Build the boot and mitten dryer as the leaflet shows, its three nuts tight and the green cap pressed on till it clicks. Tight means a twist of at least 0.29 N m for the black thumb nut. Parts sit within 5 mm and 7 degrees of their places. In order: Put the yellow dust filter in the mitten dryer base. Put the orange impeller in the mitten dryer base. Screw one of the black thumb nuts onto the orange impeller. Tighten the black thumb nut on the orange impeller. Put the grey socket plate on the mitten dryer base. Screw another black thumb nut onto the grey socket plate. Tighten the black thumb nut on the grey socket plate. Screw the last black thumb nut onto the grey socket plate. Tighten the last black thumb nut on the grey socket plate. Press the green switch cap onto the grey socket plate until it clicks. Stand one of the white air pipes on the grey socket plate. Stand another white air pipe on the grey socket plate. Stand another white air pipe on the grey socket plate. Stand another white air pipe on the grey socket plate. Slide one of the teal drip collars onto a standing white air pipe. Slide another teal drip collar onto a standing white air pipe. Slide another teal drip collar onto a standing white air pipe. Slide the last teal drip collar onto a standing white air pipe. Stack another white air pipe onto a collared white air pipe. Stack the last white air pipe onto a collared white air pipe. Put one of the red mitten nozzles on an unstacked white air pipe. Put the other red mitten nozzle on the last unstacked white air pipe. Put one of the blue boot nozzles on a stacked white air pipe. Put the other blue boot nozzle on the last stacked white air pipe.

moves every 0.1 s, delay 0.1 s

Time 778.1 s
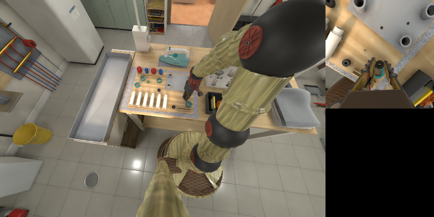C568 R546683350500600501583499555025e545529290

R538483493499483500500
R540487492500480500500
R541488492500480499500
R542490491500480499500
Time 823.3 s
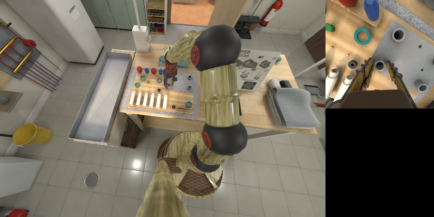C568 R511689382501600500591500542037e530548306

hold
hold
hold
hold
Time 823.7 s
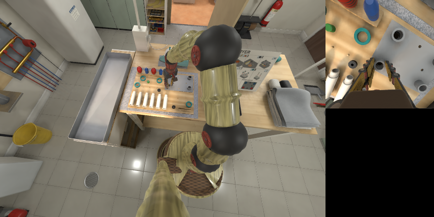C568 R511689382500600500591500542034e530548306

hold
hold
hold
R502498499
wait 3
R502488498
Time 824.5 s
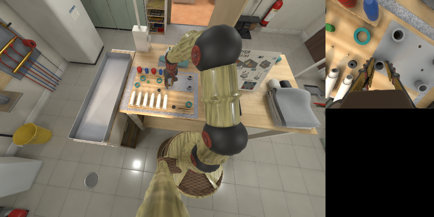C568 R511689382500600500591500542034e530548306

R503478495
R510470487
R519470476501500499500
R529475465
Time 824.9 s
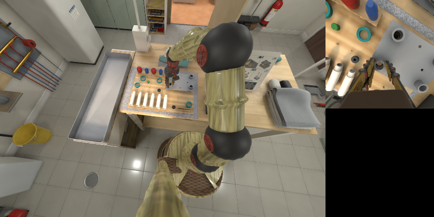C568 R515680377499600500591501542034e533542298

R535480459
R540486457499501499500
R543487460
R546488464
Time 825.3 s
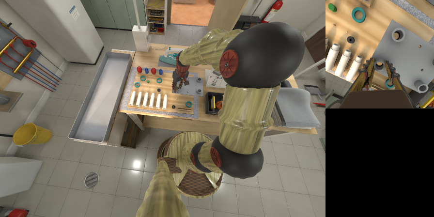C568 R527674363499600501591501541034e539536287

R549487468
R552487472
R554486475
R556486478
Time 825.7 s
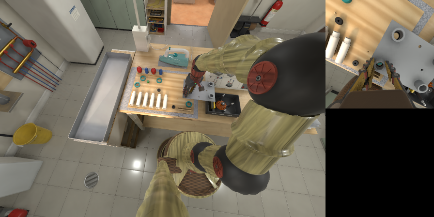C568 R546670351498600500591501541034e545531274

R557486480500501498500
R557486482
R557488483
R557490484
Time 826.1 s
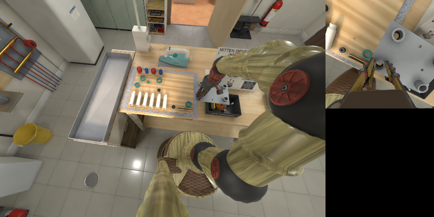C568 R568665343498600501591502541034e549529265

R555494485
R547499487
R536505490
R521511494
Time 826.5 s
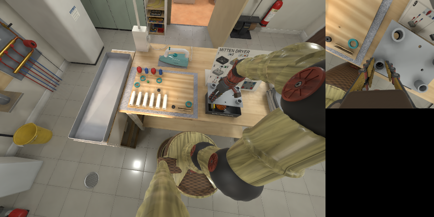C568 R588664338498600500591502541034e553529264

R510514497
R503510499
hold
R500498499
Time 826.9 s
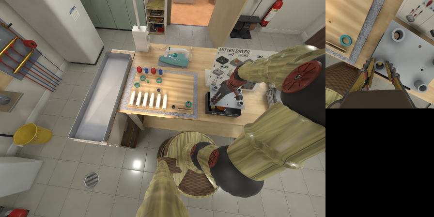C568 R592669337499600500591501540034e556530267

hold
hold
hold
hold
R499498500
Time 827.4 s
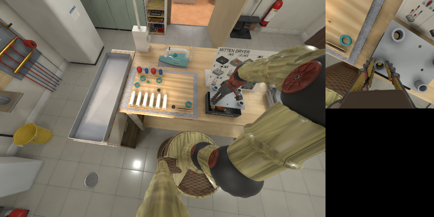C568 R592669337499600500591501540034e556530267

hold
hold
hold
R500498499
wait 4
R498499492
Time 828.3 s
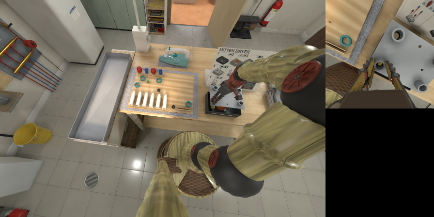C568 R592669337499600500591501540034e556530267

R497500485
R496502479500500499500
R496503480
R497506485
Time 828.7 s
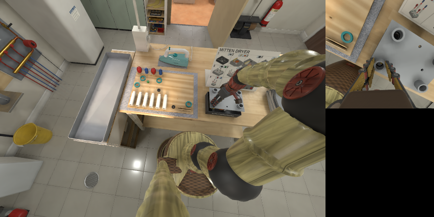C568 R590671330500600500591500541034e554530263

R499507492
R500508497
R500507499
R499504499500500499500
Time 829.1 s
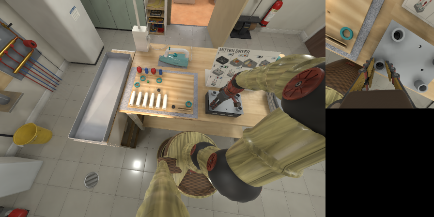C568 R590674329500600499591501541034e555530264

hold
hold
hold
hold
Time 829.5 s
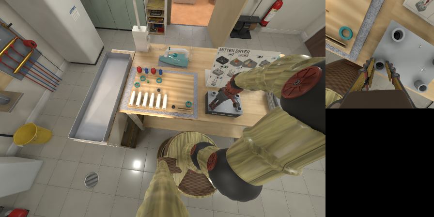C568 R590675329500600499591501541034e555530265

R501501499
R501504499
R500506499
R500504499
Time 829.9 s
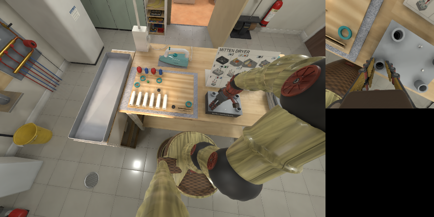C568 R590676329500600499591501541034e556531266

R500502499
hold
hold
R500499498
R500499498500500500514
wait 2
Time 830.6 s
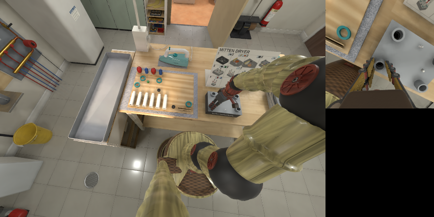C568 R590677329500600499591500541034e556531267

hold
hold
hold
hold
